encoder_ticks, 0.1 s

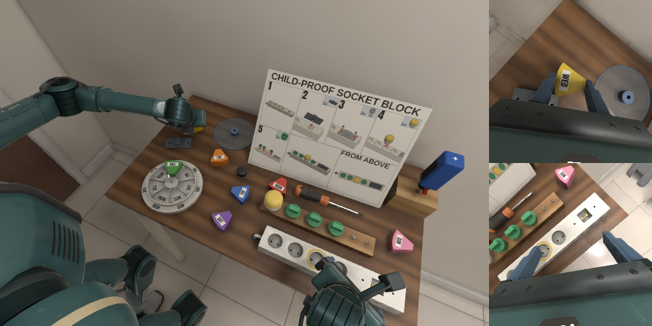R joints -9 48 30 124 -136 93 21, 402 -480 125, 54 -18 -82, -29 -96 1, 110. L joints 73 24 -86 86 -140 92 100, 583 151 55, 46 34 -82, 61 -79 1, 50. Torso joints 380. Base. Camera 202 -364 692, 45 35 -82, 60 -80 -1
1951,2594,2391,3454,505,3104,2284,110,2881,2316,1068,3021,457,3092,3189,50,380,0,0,2048

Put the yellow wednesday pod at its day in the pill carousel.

1951,2594,2391,3455,505,3104,2284,110,2888,2379,1067,3190,462,3121,3181,47,380,0,0,2048
